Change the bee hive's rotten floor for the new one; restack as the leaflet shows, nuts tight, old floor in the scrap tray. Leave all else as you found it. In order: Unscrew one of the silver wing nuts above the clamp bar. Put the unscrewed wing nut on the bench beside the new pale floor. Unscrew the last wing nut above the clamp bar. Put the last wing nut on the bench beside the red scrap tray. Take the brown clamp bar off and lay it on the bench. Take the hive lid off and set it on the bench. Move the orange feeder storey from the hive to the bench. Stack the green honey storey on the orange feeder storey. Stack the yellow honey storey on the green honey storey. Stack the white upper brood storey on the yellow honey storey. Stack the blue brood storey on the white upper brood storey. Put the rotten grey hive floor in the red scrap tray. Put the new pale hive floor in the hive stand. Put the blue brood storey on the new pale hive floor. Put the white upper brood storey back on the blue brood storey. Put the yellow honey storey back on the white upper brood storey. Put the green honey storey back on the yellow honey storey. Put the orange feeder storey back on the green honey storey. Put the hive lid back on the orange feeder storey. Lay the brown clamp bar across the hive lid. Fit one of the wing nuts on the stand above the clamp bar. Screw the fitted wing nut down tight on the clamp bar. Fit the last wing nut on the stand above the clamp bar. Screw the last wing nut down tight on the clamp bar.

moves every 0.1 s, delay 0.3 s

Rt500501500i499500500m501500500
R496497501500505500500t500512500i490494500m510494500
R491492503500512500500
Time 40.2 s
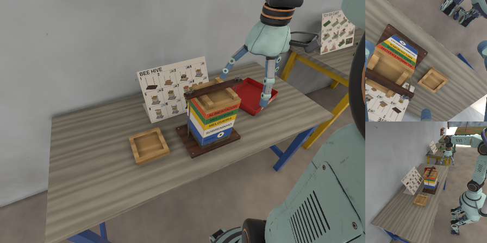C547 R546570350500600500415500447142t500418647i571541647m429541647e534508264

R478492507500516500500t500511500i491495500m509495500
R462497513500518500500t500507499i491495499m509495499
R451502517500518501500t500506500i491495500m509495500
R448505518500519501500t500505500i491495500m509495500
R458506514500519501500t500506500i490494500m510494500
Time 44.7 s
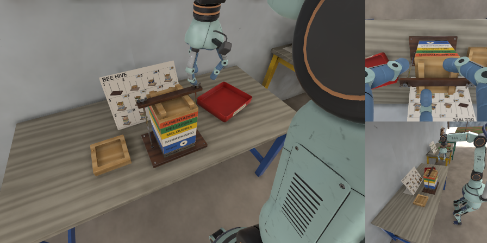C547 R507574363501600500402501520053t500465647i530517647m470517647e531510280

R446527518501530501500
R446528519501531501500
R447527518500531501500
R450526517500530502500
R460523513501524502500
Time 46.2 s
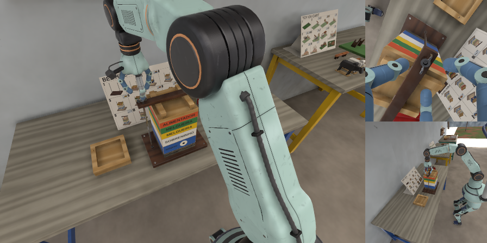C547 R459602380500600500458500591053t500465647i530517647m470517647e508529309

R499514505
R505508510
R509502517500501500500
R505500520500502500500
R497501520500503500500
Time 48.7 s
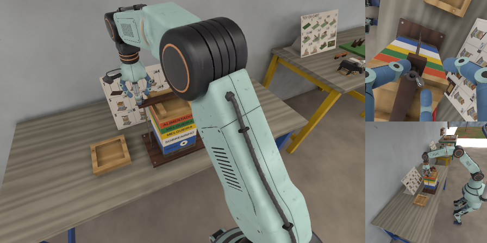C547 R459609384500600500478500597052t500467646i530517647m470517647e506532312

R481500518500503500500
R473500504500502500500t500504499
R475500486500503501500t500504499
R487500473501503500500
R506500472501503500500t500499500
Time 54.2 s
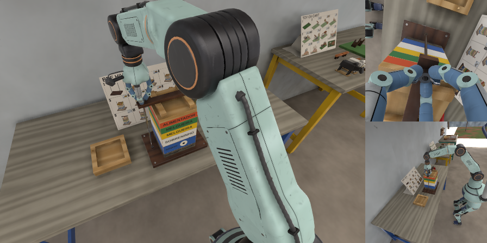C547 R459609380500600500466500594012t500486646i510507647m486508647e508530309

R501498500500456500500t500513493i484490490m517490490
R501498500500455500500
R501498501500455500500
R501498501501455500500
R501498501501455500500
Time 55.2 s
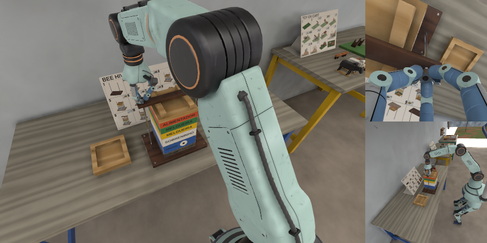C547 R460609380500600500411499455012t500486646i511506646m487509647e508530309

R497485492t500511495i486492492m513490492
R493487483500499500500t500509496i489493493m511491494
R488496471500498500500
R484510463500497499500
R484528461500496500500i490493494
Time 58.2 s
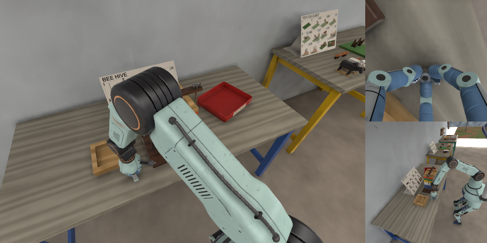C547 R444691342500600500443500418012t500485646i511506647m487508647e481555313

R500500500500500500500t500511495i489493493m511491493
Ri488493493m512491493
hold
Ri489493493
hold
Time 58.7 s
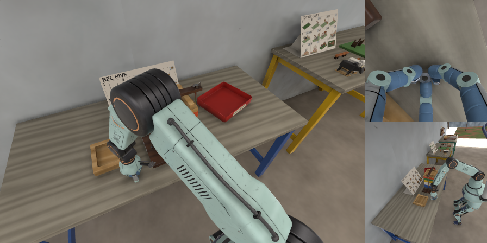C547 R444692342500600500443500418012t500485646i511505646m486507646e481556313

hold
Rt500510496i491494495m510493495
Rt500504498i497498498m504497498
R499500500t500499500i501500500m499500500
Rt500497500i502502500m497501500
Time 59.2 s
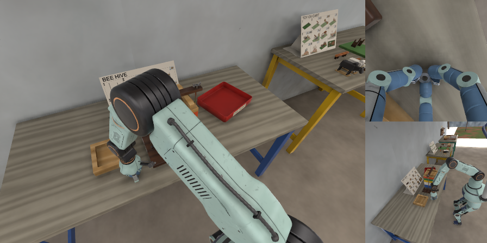C547 R444693342500600500443500418012t500485646i511505646m486507647e481556314

Rt500495500i504502500m496502500
Rt500484500i516510500m487508500
Rt500480499i518511500m481512499
Rt500485500m481512499
Rt500494500i507505500m489507499
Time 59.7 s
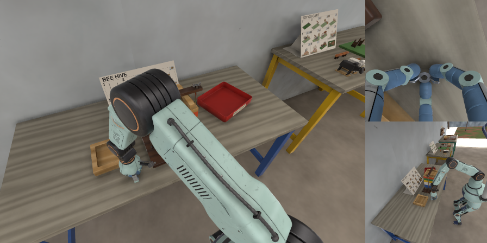C547 R444692342500600500443500418024t500478647i516508646m482510647e480556313

Rm499501500
Rt500501500m504498501
Rt500501500
Ri501501500
hold
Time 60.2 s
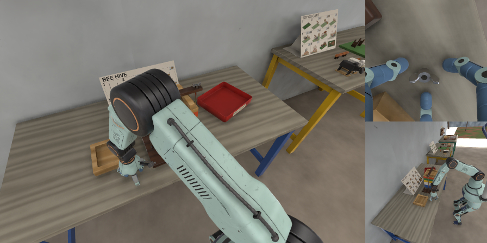C547 R444692342500600500443500418056t500464647i529517646m467519646e480556314

Rm501499500
Rm501499500
Rm502499500
hold
R500498500
R501490500
R501479500500501500500m499500500
R503469501500504500500
R506462501500509500500
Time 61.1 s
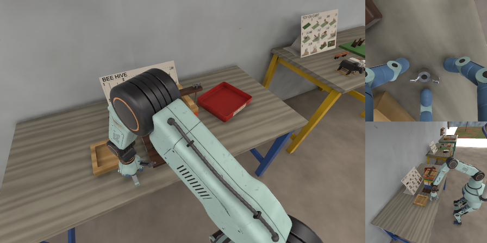C547 R444691342500600500443500418053t500465647i530518646m471517647e481554313

R510453503500515500500
R513445505499520500500
R515442506499523500500
R516442506499524499500
R517443508499524499500
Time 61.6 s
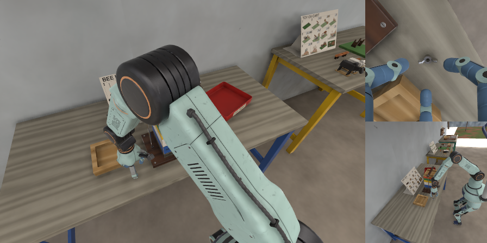C547 R448668344499600501426500432054t500465647i530518646m470517647e491538307

R518442510500524499500
R519443512500524499500
R521445514499524500500
R523446518499524500500
R524448521500525499500
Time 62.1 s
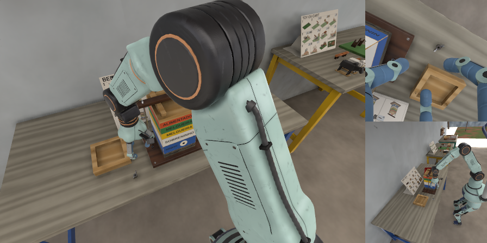C547 R457636348500600501404500471054t500465647i530518646m470517647e507523297

R527452526500526499500
R531458531499526500500
R535468537499527500500
R538477541500528499500
R539484543500527499500
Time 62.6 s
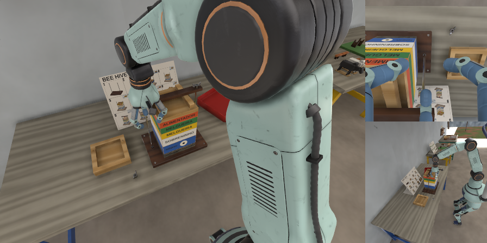C547 R472609361499600500402499519054t500465647i530518646m470517647e518517293

R540488545500527499500
R540491545500527499500
R541493545501527499500
R540495544501526500500
R538497542501524500500
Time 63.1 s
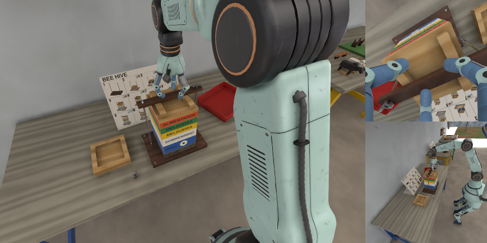C547 R493600384500600499424500566054t500465647i530518646m470517647e522521304

R531500534501520499500
R522503525500515499500
R512502513500508500500
R503501504501502500500
R500500500
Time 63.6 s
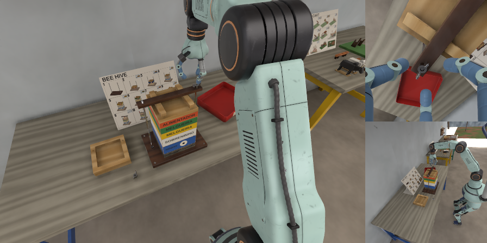C547 R512599404500600499457501590054t500465647i530518646m470517647e527531318

hold
R500501500
R500506501
R499512502
R499516503
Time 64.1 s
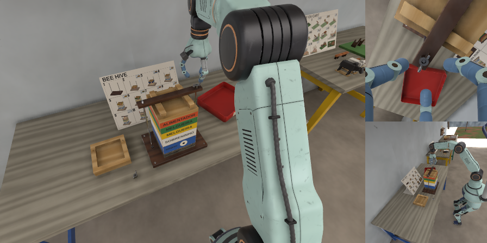C547 R513599405500600500459500591054t500465647i530518646m470517647e527531319

R499517503
R499516503
R499513504
R504508510
R509503516500501500500
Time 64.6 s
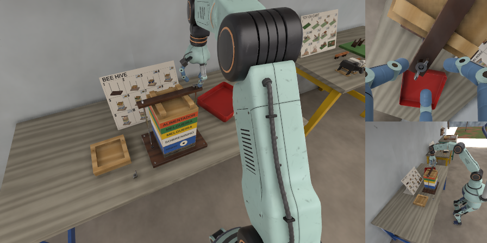C547 R512607406500600500458500591054t500465647i530518646m470517647e526533321

R506501520500502500500
R498500520500502500500
R485500516500502500500
R476500509501503500500t500503499
R476500494501503500500t500504499
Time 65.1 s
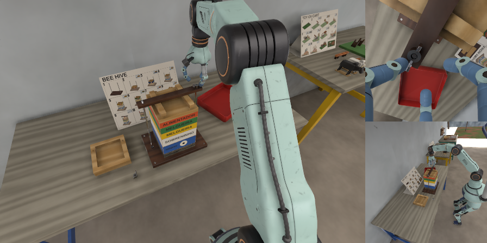C547 R514609414500600500460500592056t500462647i530518646m470517647e527541329

R480500478500503500500t500503500
R498499473500504500500
R516500476500504500500
R527500492500503500500t500497501
R528499509500503500500t500496501
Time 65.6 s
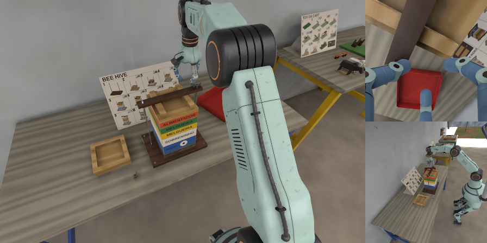C547 R506609410501600500465500594051t500469646i530518646m470517647e524537325

R516500522500503500500
R501500529500503500500t500498500
R484501521500502500500
R473501508500502500500t500503499
R475500490500503500500t500504499
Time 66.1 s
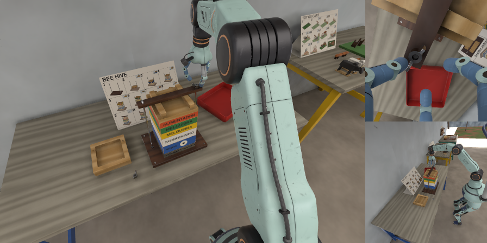C547 R515609415500600500471500596056t500462648i530518646m470517647e527541329

R483500476501504500500t500503499
R501499473501503500500
R518499478500503500500
R527500495500503500500t500497501
R527500512500503500500t500497501
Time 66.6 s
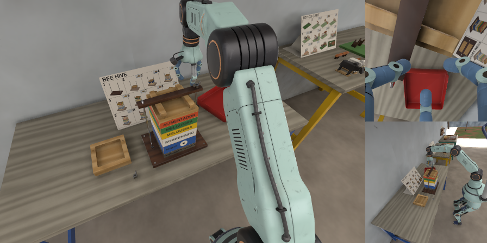C547 R507609410501600500476500597052t500468646i530518646m470517647e524537325

R513500523499503500500t500497501
R497500528500503500500
R482500519500502500500
R473500505500502500500t500504499
R474500487501503501500t500504499
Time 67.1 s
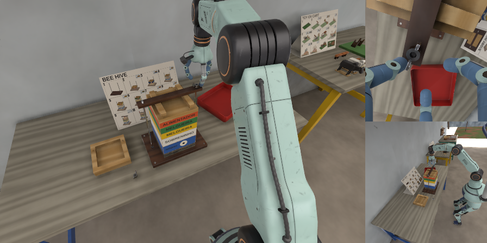C547 R515609415500600500481500598056t500461647i530518646m470517647e527541329

R485500475501504500500t500502500
R504499472500504500500
R521499480500503500500
R528500498500503500500t500497501
R525500514500503500500
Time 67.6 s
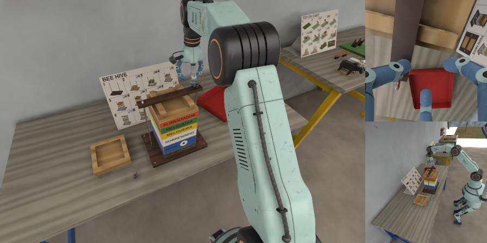C547 R508609409501600500487500599052t500468646i530518646m470517647e525536324

R511500525500503500500t500498500
R494500527500502500500
R480500517500502500500
R472500502500503500500t500505499
R475500485500503500500
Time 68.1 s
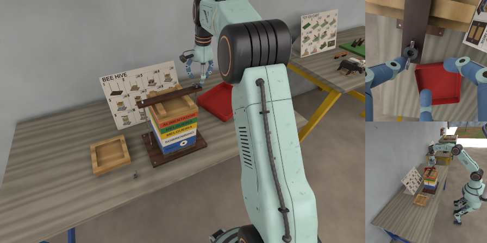C547 R516608416500600500492500600057t500461647i530518646m470517647e527542330

R488500473500503500500t500502500
R507500474500503500500
R523500482500503500500t500497501
R529500500500503500500t500497501
R524499516500503500500t500496500
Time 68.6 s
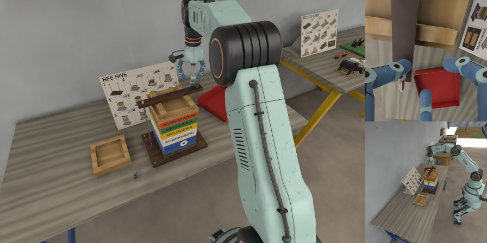C547 R509608409501600500497500600052t500468646i530518646m470517647e525536324

R508500526500503500500t500498500
R492500527500503500500
R478500515500503500500t500503499
R472501499501503500500t500505499
R478501482501503500500t500504499
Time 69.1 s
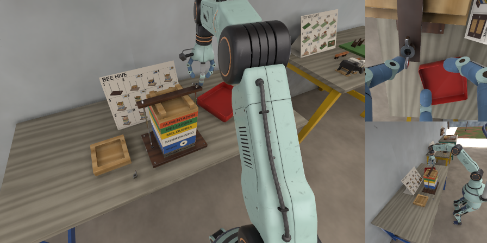C547 R517608416500600500503500600057t500460647i530518646m470517647e528542330

R491500472500503500500
R508499475500503500500t500498501
R520499484t500497501
R514502488500501500500t500497501
R500504487t500497501
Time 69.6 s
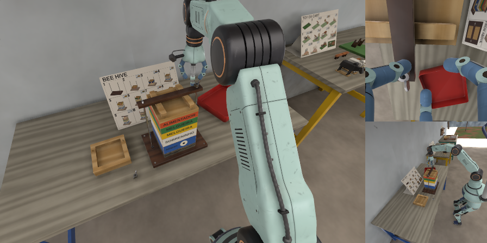C547 R511608409501600500508500600052t500468646i530518646m470517647e526536324

R495503490
R497501496
Rt500501500
Rt500501500
Rt500506500i496498500m505498500
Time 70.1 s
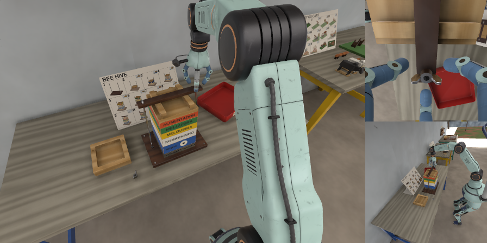C547 R513609404501600500509500600054t500465647i530518646m470517647e527531319

R500500500500501500500t500506500
R500500501500503501500t500506500i496498500m505498500
R500500501500503501500t500506500i496497501m505497500
R500500501499503500500t500506500m505497500
Rt500506500i496497500
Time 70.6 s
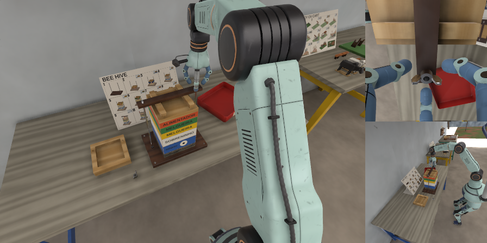C547 R513609404500600500511500599044t500471647i527516646m474515647e527531319

Rt500506500i495497500m505497500
Rt500506500i494497500m505497500
Rt500506500i495497500
Rt500506500i495497500m505497500
Rt500506500i495497500m505497500
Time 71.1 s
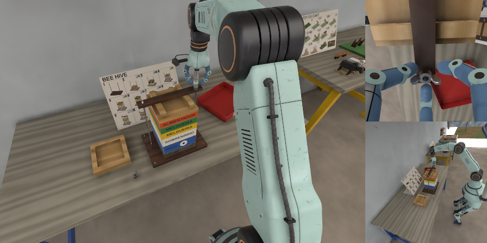C547 R513609404500600499513501599029t500480647i521512647m480512647e527532320

Rt500506500i495497500m505497500
Rt500501499i495497499m501499499
Ri494497499
Ri495497500
Ri495497500
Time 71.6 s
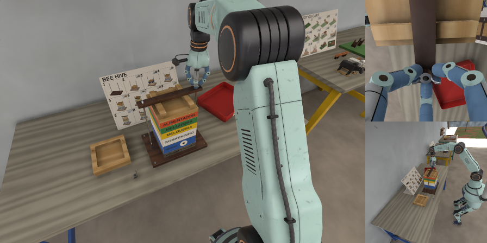C547 R513609404500600499513501599016t500486648i514508647m485509648e527532320

R500500500500498500500t500503499i497499499m503498499
R501499500500483500500t500508496i492496494m510494495
R501499499500465500500t500511495i489494492m513493493
R501499499501456500500i488493492
R501498499501455500500t500511495i488492492m514493493
R501498500500455500500t500512494i487491491m515492492
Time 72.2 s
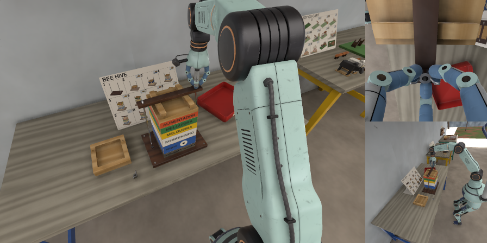C547 R513609404500600499495501600013t500486646i511507647m485508646e527532320

R501498500500455500500t500513494i486490491m515491492
R501498500500455500500
R501498500500454500500
R501498501500455500500
R501498501500455500500
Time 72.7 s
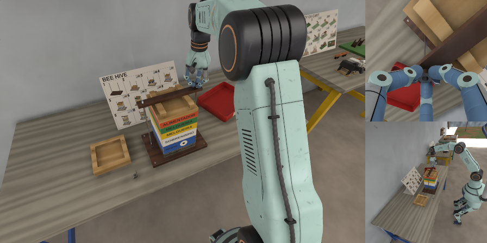C547 R513609404500600500422500562012t500486646i510506646m486508646e527531319

R501498501501454500500
R501498501501454500500
R501499501500455500500
R500500501500457500500
R500496501500472500500
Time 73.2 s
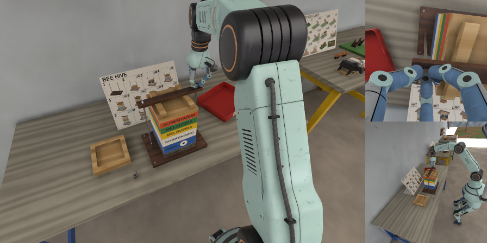C547 R514609404500600500402500482012t500486646i511506646m487509646e527531319

R501490500500489499500
R507488499
R516490498500500500500t500513493m513490491
R529497497
R540507496
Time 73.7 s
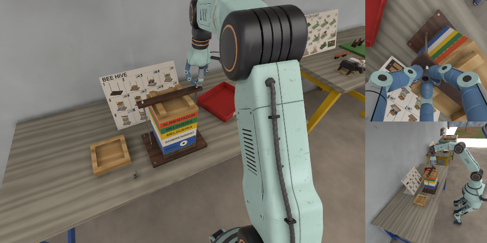C547 R514606404500600500423500436012t500486646i511506646m487509646e528531319

R543521498
R541535501
R537544503
R533548505
R529551505
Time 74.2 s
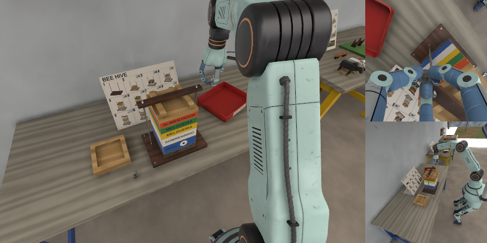C547 R532611403500600500423499436012t500487646i510506646m486508646e535529319

R527552505
R527552505
R527553505
R526553505
R525554505
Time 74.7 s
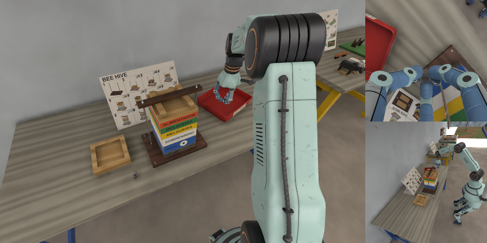C547 R550638405500600499423499436012t500487646i510506646m486508646e542539329

R523554506i486489490m513490492
R522554506
R520553505
R518550504
R514542503
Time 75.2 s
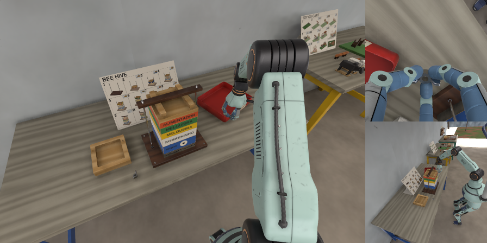C547 R563667408500600499423499436012t500486646i510506646m486508646e549556340

R510531503
R505516501
R501505500
hold
Ri487490491m513491493
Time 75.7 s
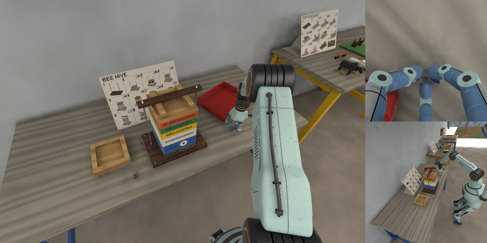C547 R571690409500600499423499436012t500486646i510505646m486508646e554570346

R500500500
R500502500501500500500
R500505499
R500505499
R500505500
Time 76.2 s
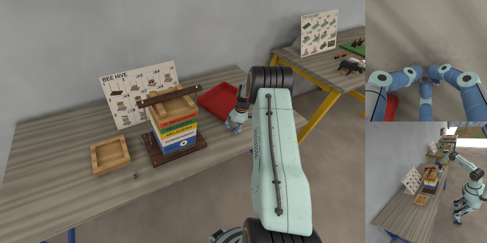C547 R571690410500600500423500436012t500486646i510505646m486508646e554570346

R500505500
R500506499
R500500500
hold
hold
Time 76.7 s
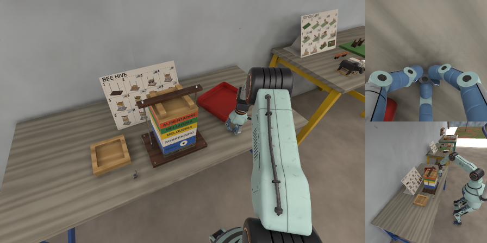C547 R571693409500600501423500436012t500487646i510505646m486508646e554571347

hold
Ri487491492m514490492
hold
Rt500509496i491493495m510493495
Rt500503499i497498499m503498499
Rt500499500i501500500m499501500
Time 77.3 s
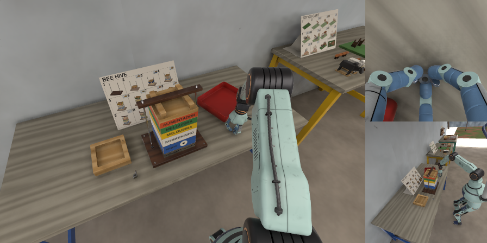C547 R571693409500600500423500436012t500487646i510506646m485508646e554571347

R500500500t500497500i503501500m497502500
Rt500494500i506503500m495502500
Rt500480500i519510500m484509500
Rt500475499i521513500m478512499
Rt500477499i518511500m481512500
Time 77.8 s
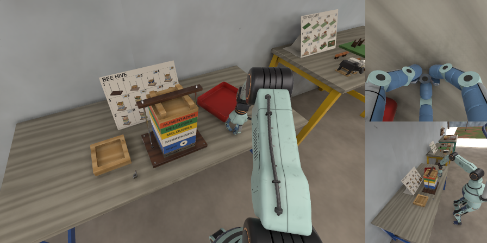C547 R571693409500600500423500436018t500483646i513507646m483510646e554571347

Rt500490500i513508500m490506500
Rt500499501i509505500m500501501
Rt500503501i506504500m503498500
hold
Ri499500500m503499500
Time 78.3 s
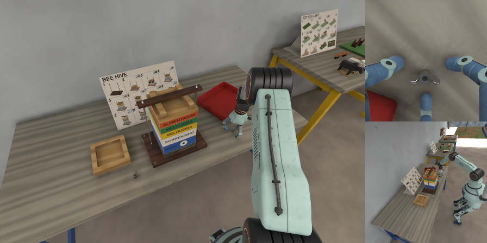C547 R571693409500600500423500436067t500458646i535520646m463521646e554571347

Ri497498501
Ri496497501m501500500
R500500500i495497501
R500498500i495497500
R500488500
R499477500500501500500i499499500
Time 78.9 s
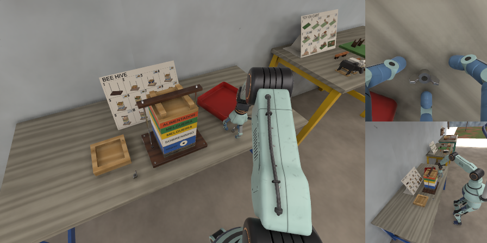C547 R571692409500600500423500436063t500461647i536521647m467520647e554571347

R494468499500505500500i501500500
R489462497500510500500
R482455495500517500500i501501500
R476449494499522500500
R473446493499524500500
